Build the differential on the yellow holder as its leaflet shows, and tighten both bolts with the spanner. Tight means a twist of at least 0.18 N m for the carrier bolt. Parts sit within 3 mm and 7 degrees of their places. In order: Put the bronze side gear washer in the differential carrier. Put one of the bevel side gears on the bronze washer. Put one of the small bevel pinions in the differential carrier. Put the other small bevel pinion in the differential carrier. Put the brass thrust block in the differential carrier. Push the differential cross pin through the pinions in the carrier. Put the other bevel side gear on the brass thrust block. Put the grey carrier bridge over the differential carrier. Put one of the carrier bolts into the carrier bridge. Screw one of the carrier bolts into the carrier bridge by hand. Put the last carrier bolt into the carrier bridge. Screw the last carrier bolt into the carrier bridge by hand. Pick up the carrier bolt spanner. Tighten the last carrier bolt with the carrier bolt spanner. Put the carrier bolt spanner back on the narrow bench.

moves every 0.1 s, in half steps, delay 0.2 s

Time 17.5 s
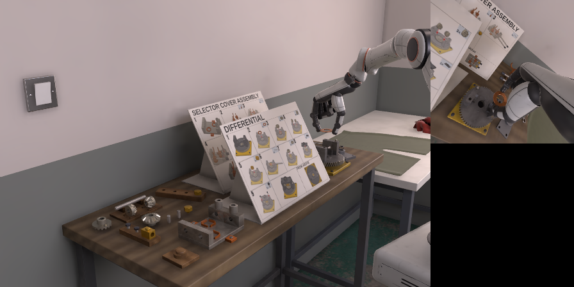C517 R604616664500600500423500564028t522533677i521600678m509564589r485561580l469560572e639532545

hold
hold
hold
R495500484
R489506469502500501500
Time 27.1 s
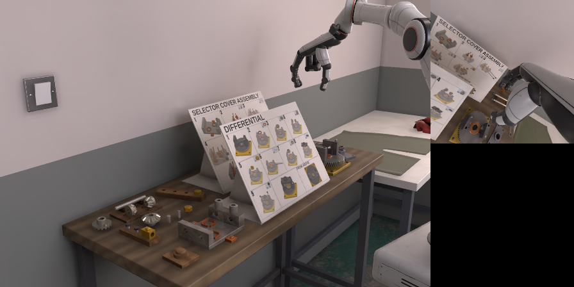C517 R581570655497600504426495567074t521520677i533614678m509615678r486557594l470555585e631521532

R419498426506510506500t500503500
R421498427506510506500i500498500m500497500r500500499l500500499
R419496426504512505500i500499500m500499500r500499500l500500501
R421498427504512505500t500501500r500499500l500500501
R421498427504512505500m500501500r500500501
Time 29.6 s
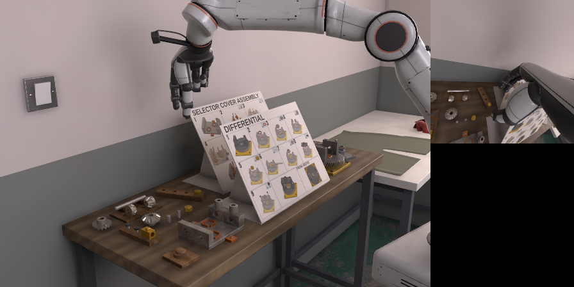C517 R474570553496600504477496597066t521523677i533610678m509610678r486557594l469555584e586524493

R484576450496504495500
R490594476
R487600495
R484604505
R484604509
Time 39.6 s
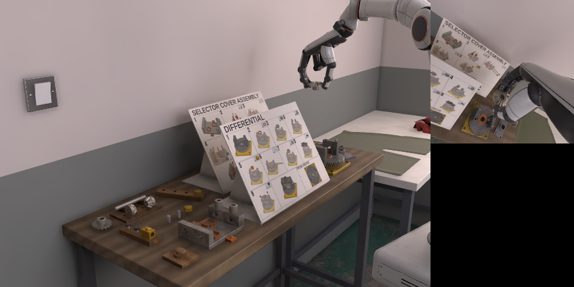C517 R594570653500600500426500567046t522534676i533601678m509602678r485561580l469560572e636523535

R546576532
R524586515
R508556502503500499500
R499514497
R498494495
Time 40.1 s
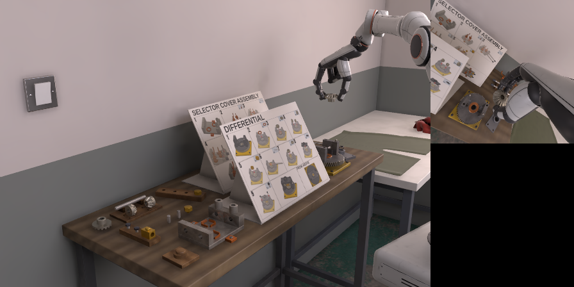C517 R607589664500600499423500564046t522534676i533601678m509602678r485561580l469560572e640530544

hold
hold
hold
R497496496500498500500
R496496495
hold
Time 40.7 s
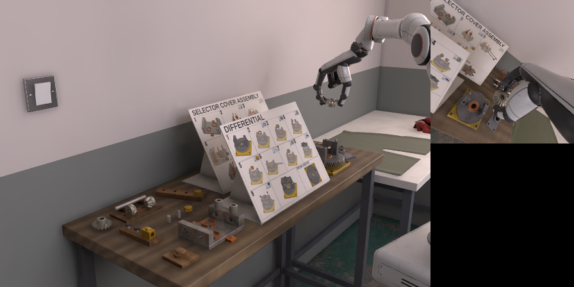C517 R607588663500600500423500564046t522534676i533601678m509602678r485561580l469560572e640530543

hold
R500496496
hold
R499514497
R499556497
R499590497
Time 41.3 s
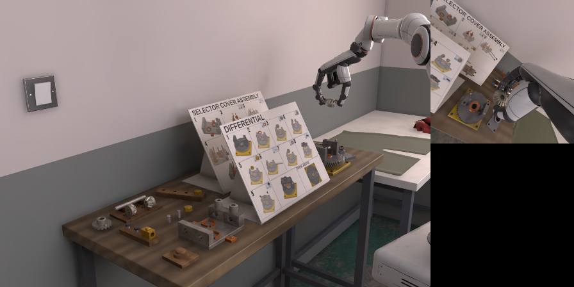C517 R607590663500600500423500563046t522534676i533601678m509602678r485561580l469560572e640530543

R499602497500502500500
R499586497
R500562496
R500534496
R499512497
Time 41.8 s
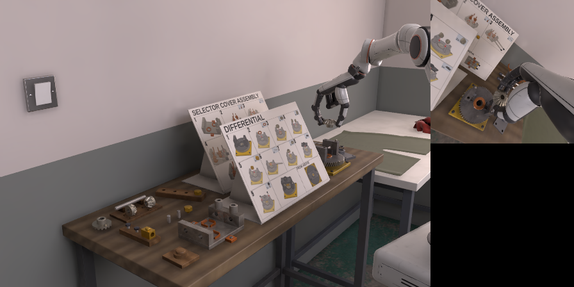C517 R606613663500600499423500564046t522534676i533601678m509602678r485561580l469560572e640531544

R501500498
hold
hold
hold
R492500485
R484506471502498501500
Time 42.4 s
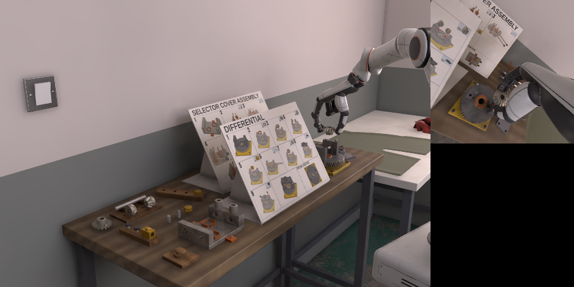C517 R607615663500600500423500564046t522534676i533601678m509602678r485561580l469560572e640531545

R480518466504498502500t501516497i499491498
R481530467
R489546478
R496552491
R499548497
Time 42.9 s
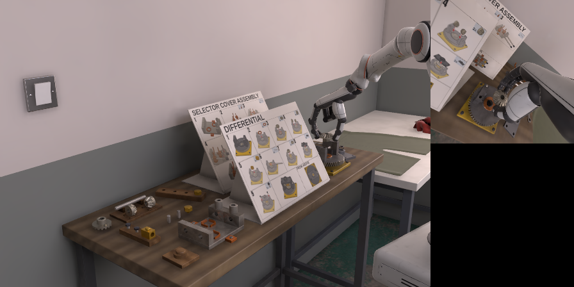C517 R602622656499600502423498563046t522533676i533601678m509602678r485561580l469560572e638527540

R500532500
R501520498
R499510497
hold
hold
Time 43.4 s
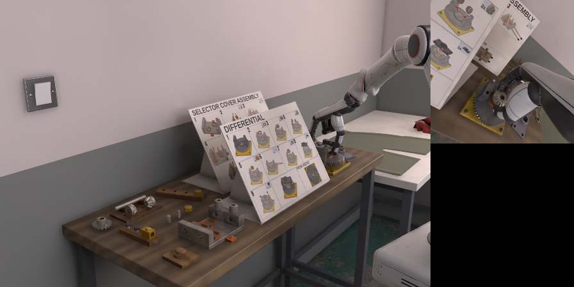C517 R602632657499600501423499564046t522533676i533601678m509602678r485561580l469560572e638530543

R501496498
hold
hold
hold
R501498498
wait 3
R502498496
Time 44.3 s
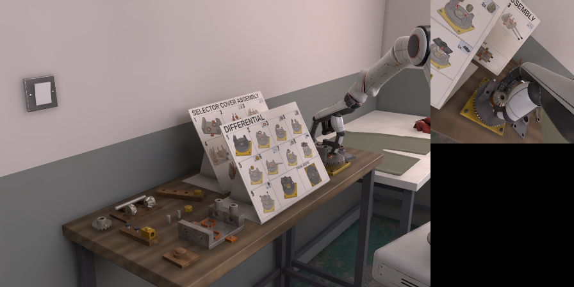C517 R602632657499600501423499563046t522533676i533601678m509602678r485561580l469560572e638530543

R502502496
R501504498
R501506498
R499506497
R499506497503500499500
R499504497
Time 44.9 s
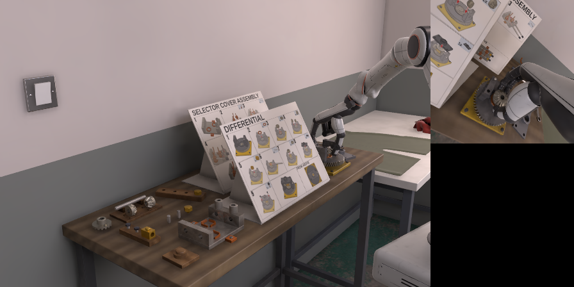C517 R602634657499600501423499563046t522533676i533601678m509602678r485561580l469560572e638531544

hold
hold
R499498497499502502500
R499496497
R497496496
R496496495
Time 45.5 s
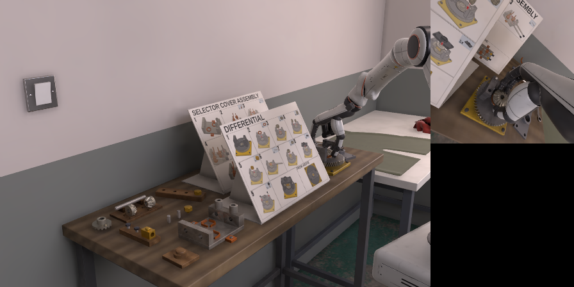C517 R602635657499600502423498564046t522533676i533601678m509602677r485561580l469560572e638531544

hold
hold
R501498498
hold
hold
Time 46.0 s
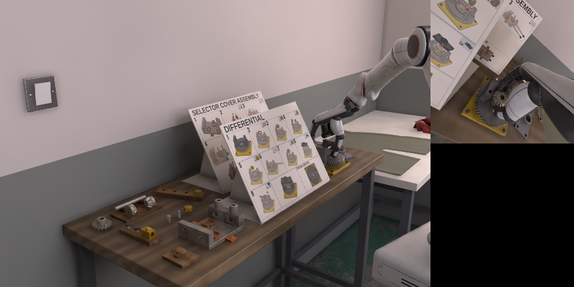C517 R602635656499600502423498564046t522533676i533601678m509602678r485561580l469560572e638530544

hold
Rt501509498i500496499m500496499
Rt499500500i500499500m500499500
Rt500499500i500501500m500501500
Rt500499500i500502500m500502500
Rt500499500i500503500m500502500
Rt500498500i500503500m500502500
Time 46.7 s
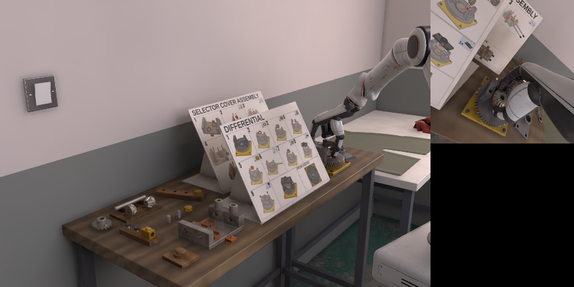C517 R602635656499600502423498564050t522531677i534602678m509603678r485561580l469560572e638530544

Rt500494500i500505500m500505500r500497504l501497503
Rm500503500r501496505l500498503
Rt500496500m500502500r500498508l500499506
Rr500499506l501499504
Rl502497505
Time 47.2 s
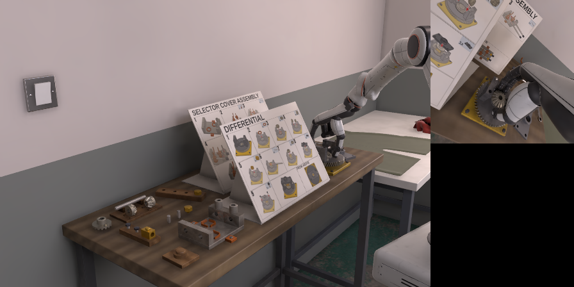C517 R602635656499600502423498564060t521526677i534608678m509608678r486558584l469558575e638530544

Rr500500503l501498504
Rr500500503l501499504
Rr500500503
Rr500500503l500500502
R499494497
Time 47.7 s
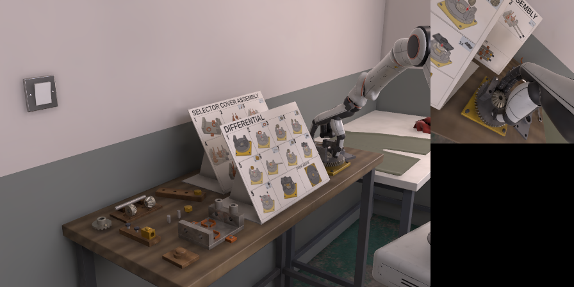C517 R602635656499600502423498564062t521525677i534608678m509608678r486557591l470555583e638530544

R499486497
R501468498
R501448498
R497430501498500499500
R490418506
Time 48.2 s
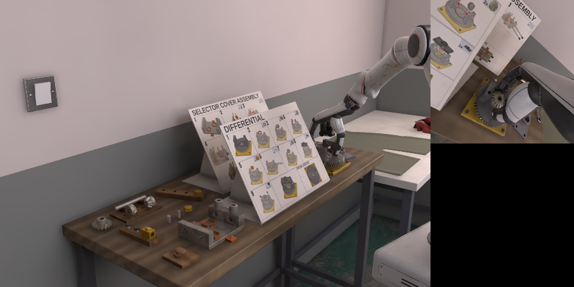C517 R602631656499600502423498564062t521525677i534608678m509608678r486557594l469555584e638528542

R477424517
R461444529
R457466533
R468480526
R483488511
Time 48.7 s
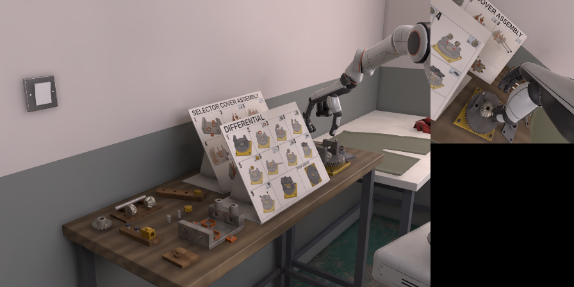C517 R594612662499600500423499564062t521525677i534608678m509608678r486557594l469555584e635531544

hold
hold
R501498498
hold
Rt500499501i500502501m500499500
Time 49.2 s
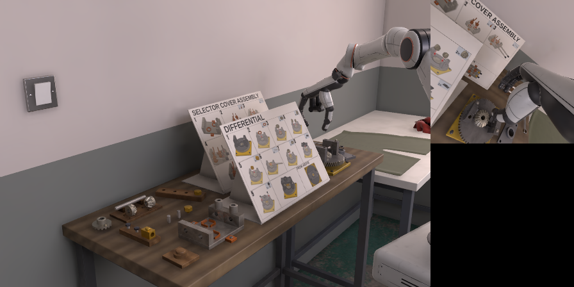C517 R592611664499600501423499564062t521525677i534608678m509608678r486557594l469555584e634532545

Rt500490502i498512503m499485493
Rt500476502i494526502m498465471
Rt500470499i492527499m499458443
Rt500471496i492525495m501475447
Ri493515496m502491467
Rm501499485
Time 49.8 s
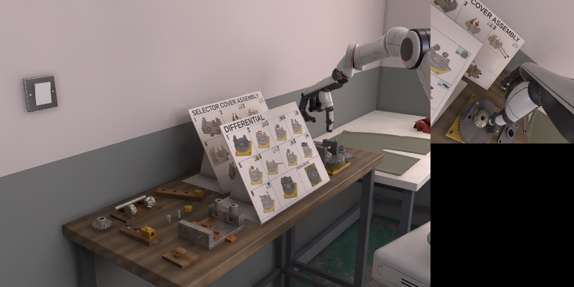C517 R592611664499600501423499564083t521497678i527637679m507565631r486557594l469555584e634532545

Rm500499492
Rm500500495
hold
hold
hold
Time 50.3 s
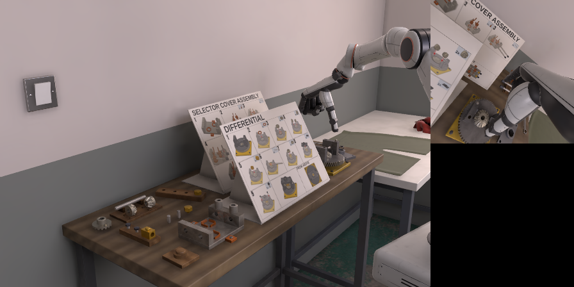C517 R592611664499600501423499564100t521484675i521649676m509562605r486557594l469555584e634532545

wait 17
R502474496t500512502i500495502
R502446492t500517502i500489502
R503414490t500516501i500490502
R502400488t500511500i500490500
R502392488t500511500i500489500
R499392486500500500500t500513500i500490500
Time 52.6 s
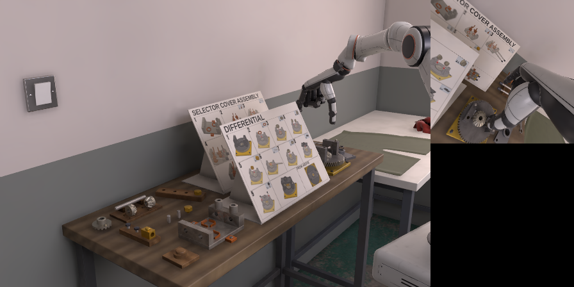C517 R592598663499600501423498564076t522502677i521637678m509562605r486557594l469555584e635529542

R479400484502500501500t500512500i500489500
R454412480504500502500t500510500i500490500
R428440470505498503500t500509500i500490500
R414468458507498504500t500508500i500489500
R410488449509500505500t500508500i500489500
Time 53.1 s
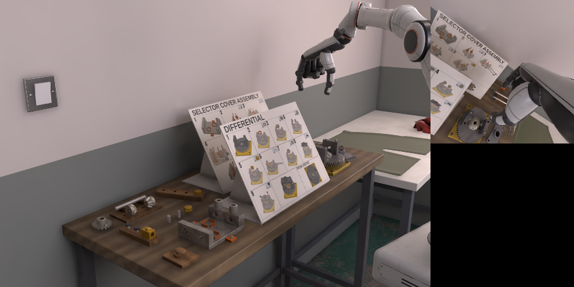C517 R586572659498600504423496564050t521519677i521619678m509562605r486557594l469555584e632525537

R411494442510500507500t500509500i500488500
R410498440509500509500t500509500i500487500
R412498441508500507500t500501499i500496499
R412498441508500507500t501508498i501491498m500500498r500500498l501501498
R410498440507500508500t500503500i500496500m500500501r500500501l501500500
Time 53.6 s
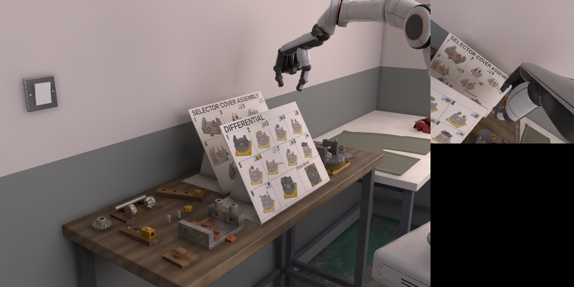C517 R561570645492599511424487563027t521533677i522601678m509562605r486557594l469555584e627515522

R410498440507500508500t500504500i500495500m500500499r500500499
R415498442t501509498i501490498m500500496r500501496l500500497
R413498439502500505500t500499500i499500500m500500501r500500501l500500501
R413498439502500505500t500504500i500496500m500500501r499500500l500501500
R414500440502500505500t499495502i499506502m500500503r500500503l500500502
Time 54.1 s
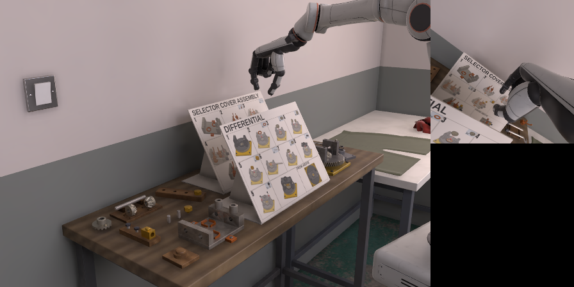C517 R536570629487598516425480563014t522541675i523591677m509562602r486558591l470556582e623511511

R413498441r500500501
R413498441500498504500i499504500
R413496439500498504500
R414498440500500504500
R416498441
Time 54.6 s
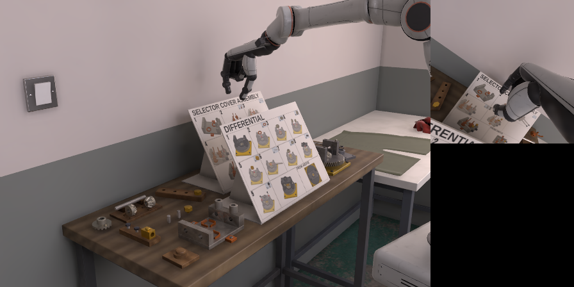C517 R508570611483597517426477563021t521537677i522596678m509561605r486557594l469556584e617511507

R413498439497500501500
R414498440
R414498440496498498500
R414498437496498498500
R417496439496500498500
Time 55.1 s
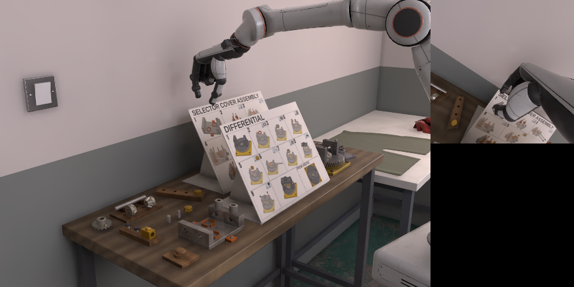C517 R484570594484598514426479563021t521537677i521596678m509561605r486557594l469556584e605515507

R417498439496500498500
R414502440496500498500
R416514441497500496500
R429536450497500496500
R442562457496500498500
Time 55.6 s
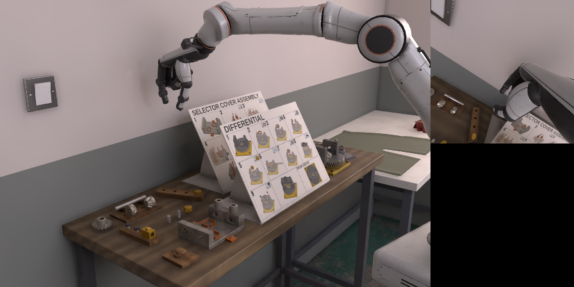C517 R460571578488599511425484564021t521536677i521596678m509561605r486557594l469556584e588527507

R466584475498500499500
R486598488
R501604498
R504604500
R506606501
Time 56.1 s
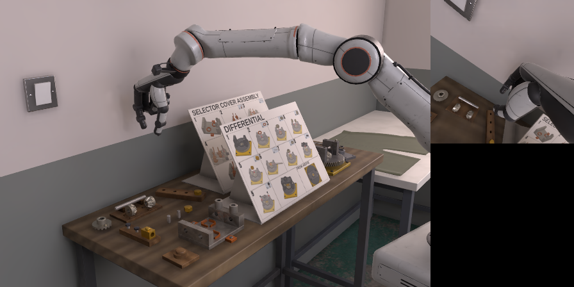C517 R451592571490599509425487565021t521536677i521596678m509561605r486557594l469556584e581533506

R504604500
R504598500
R504592500
R504568500
R504540500
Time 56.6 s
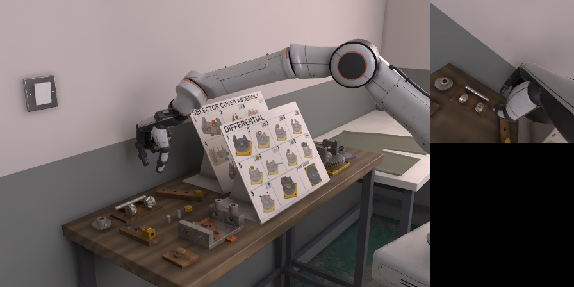C517 R451621571490599509425486565021t521536677i521596678m509561605r486557594l469556584e578537508

R504516500
hold
hold
hold
hold
R504496500
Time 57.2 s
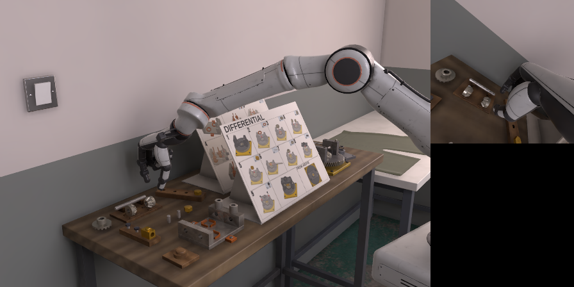C517 R452629571490599509425486565021t521536677i521596678m509561605r486557594l469556584e577539508

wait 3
R504498500
hold
R504498500
hold
hold
R503498499
R502500496
R496508491
R491518484499498502500
R486532479
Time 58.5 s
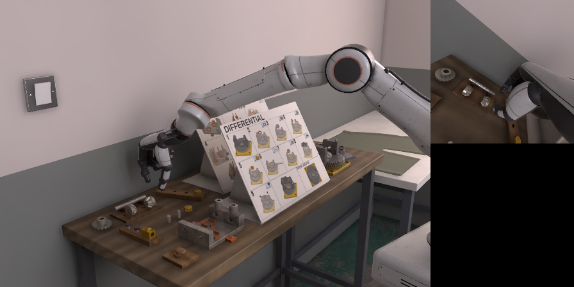C517 R452629571490599509425486565021t521536677i521596678m509561605r486557594l469556584e577539508

R486542479
R492540485500500500500
R498534495
R503522499
R504514500
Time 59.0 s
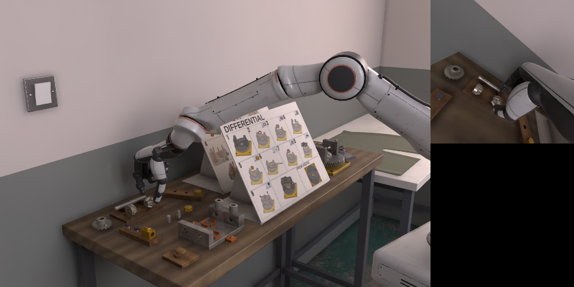C517 R448639566490599509424486564021t521536677i521596678m509561605r486557594l469556584e573544507

hold
hold
hold
Rt500505500i500500501
Rt500507500i500498501
Ri500497501
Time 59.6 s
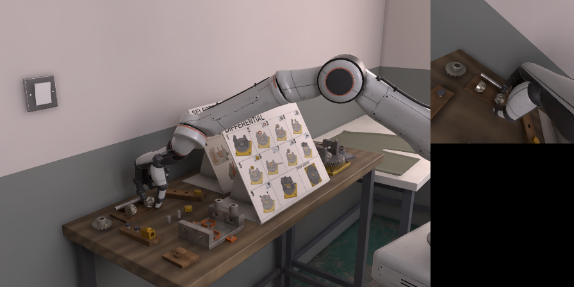C517 R448642567489599509425486564020t521537677i522595677m509561605r486557594l469556584e573544508

Rt500501500i499500500
Rt500506498i500495498m500500499r500500499l501500499
Rt501512497i501489497m500500496r500500496l501501496
Rt501515496i502486496m500499495
Rm500500495r500500496l501501496
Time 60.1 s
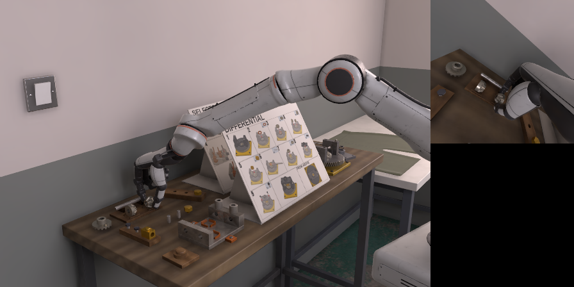C517 R448642567489599509425486564014t521542677i522592678m509562604r486557592l470556583e572544508

Rt501515496i502486496m500500495r500500496l501501497
Rm500500495r500501496l501501497
Rm500500496r500501496l500501497
Rm500500496r500501496l500501497
Rm500500496r500501496l500501497
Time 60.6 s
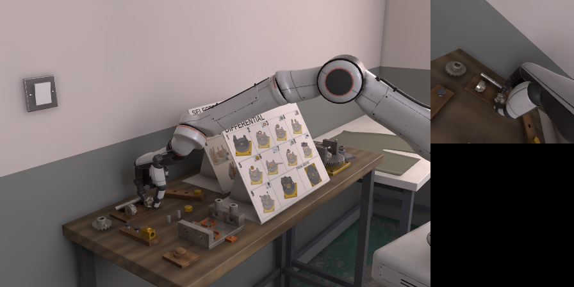C517 R448642567489599509425486564013t522543676i522592678m510561595r486558585l470558577e572544508

R502496501
R502488501m500501497r499501497l500501497
R503476499
R503452499m500502498r499502498
R504434497
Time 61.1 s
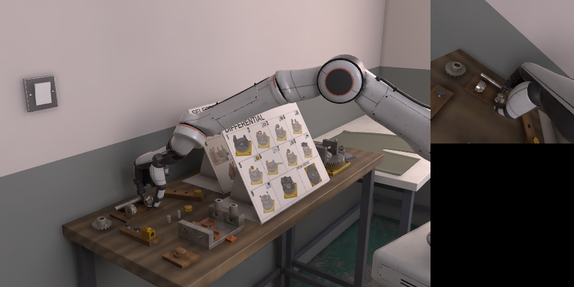C517 R448640567489599509425486564013t521543677i522592678m510562590r486559580l469559572e573544508

R505414498
R508402498
R508390498
R509392496
R509392496
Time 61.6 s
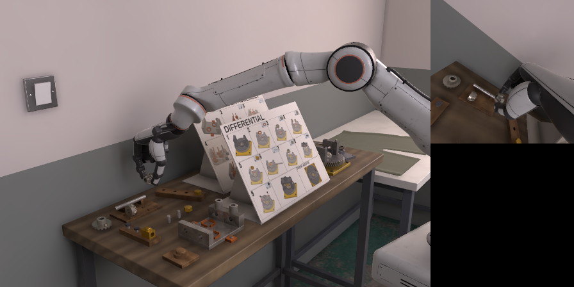C517 R449618566489599509425486564014t521543677i522592678m510564589r485560580l469560572e578535505

R508392498
R508388498
R510390499
R512390502
R520396513
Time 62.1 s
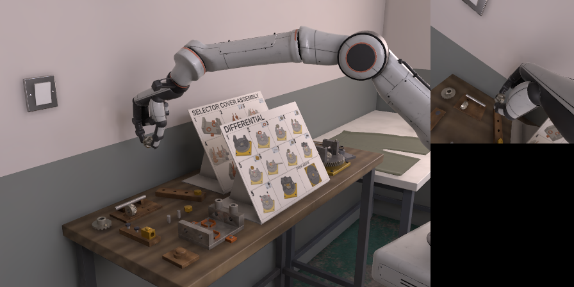C517 R451589565489599509425486564014t521543677i522592678m510564589r485560580l469560572e583530504

R543420535498500499500
R563444555
R580470562496500498500
R588486557
R591496554499500497500
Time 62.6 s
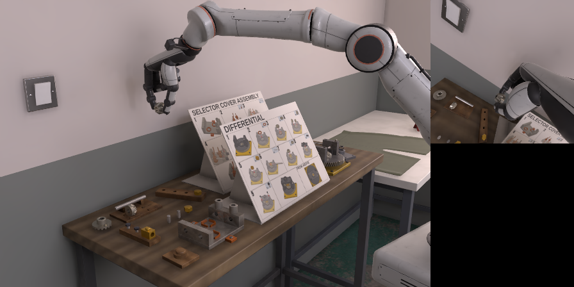C517 R464570576490599508424487564014t521543677i522592678m510564589r485560580l469560572e590525506

R593496555499500497500
R595498556497500496500
R595498556
R593496555497500496500
R594496553
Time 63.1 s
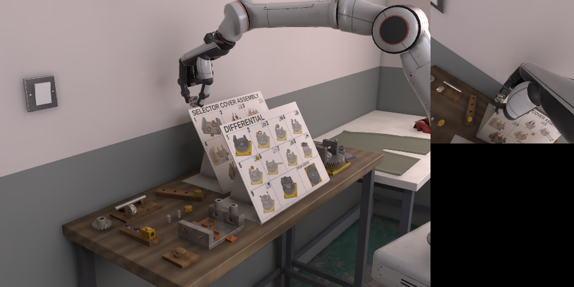C517 R489570591491599507424489564014t521543677i522592678m510564589r485560580l469560572e605516508

R594496553
R595498556499500497500
R593498555497500496500
R595498556497500496500
R593496555497500496500
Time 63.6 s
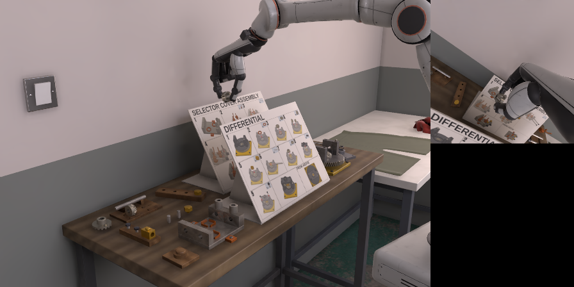C517 R513570607493600505424491564014t521543677i522592678m510564589r485560580l469560572e616512509

R593496555
R593498555499500497500
R592498552497500496500
R592498552
R593498555
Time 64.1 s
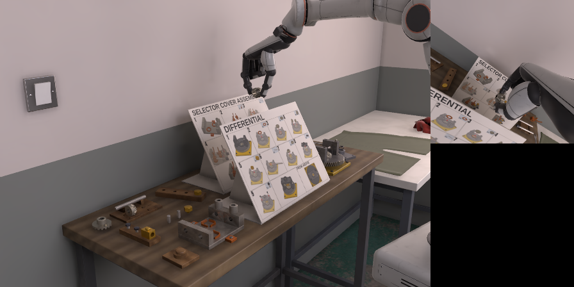C517 R538570622495600504423494564014t521543677i522592678m510564589r485560580l469560572e622512513

R592498552499500497500
R593500551497500496500
R596498550
R595498547499500497500
R595498547499500497500
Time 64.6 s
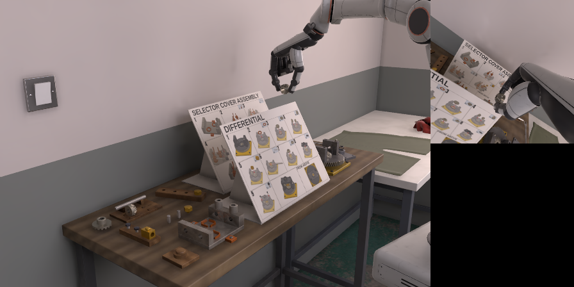C517 R564570637496600502423496564014t521543677i522592678m510564589r485560580l469560572e628514521

R594498549497500496500
R594498549
R595498547499500497500
R595502547499500497500
R591512547
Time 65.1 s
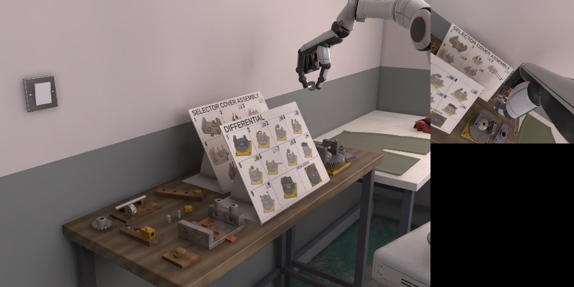C517 R590570651498600501423498563014t521543677i522592678m510564589r485560580l469560572e635521532

R583534545499500497500
R569556540
R540580526
R516588516
R504556505
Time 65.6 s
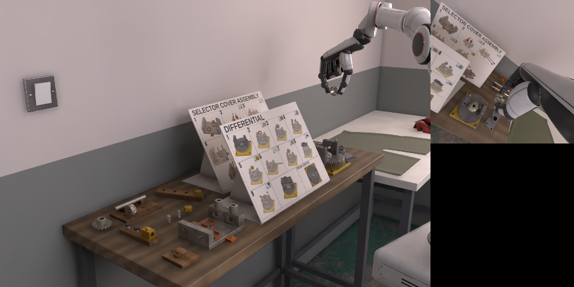C517 R610585663500600499422500563014t521543677i522592678m510564589r485560580l469560572e641530543

R501516498
hold
R497496496
hold
hold
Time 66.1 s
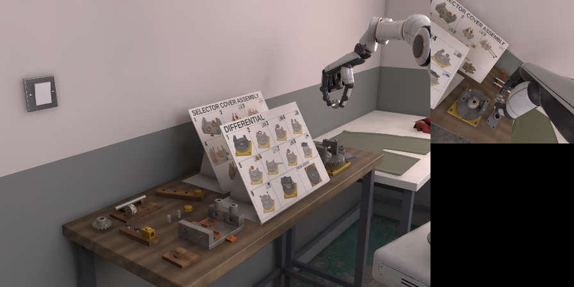C517 R610590664500600500422500563014t521543677i522592678m510564589r485560580l469560572e641530544

R497496496
R496498495
hold
hold
hold
R499540502498502499500
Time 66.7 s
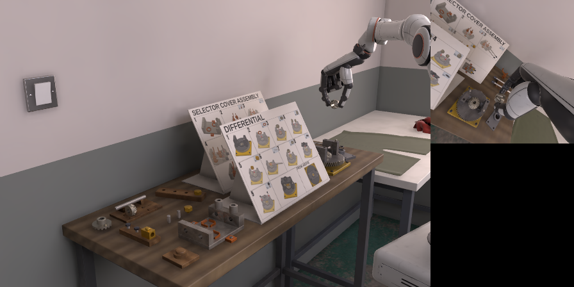C517 R610590664500600500422500563014t521543677i522592678m510564589r485560580l469560572e641530543

R499584506
R498606508
R499590506
R501564503
R500540500
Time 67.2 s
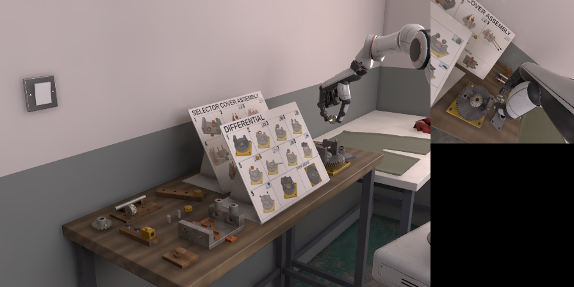C517 R609610666500600499423501564014t521543677i522592678m510564589r485560580l469560572e641534547

R501516498
hold
hold
hold
R499498497
hold
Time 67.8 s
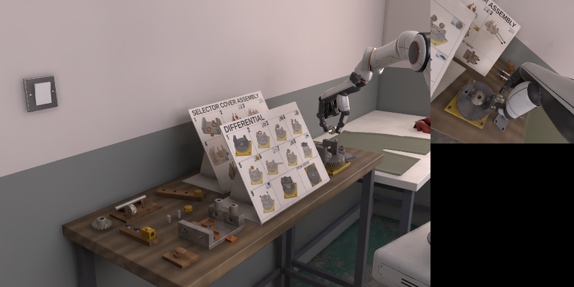C517 R609615666500600499423501564014t521543677i522592678m510564589r485560580l469560572e641535547

hold
R494502490502500501500
R487508482
R480520478502500501500
R481534481504500502500
R489546487
R497544494
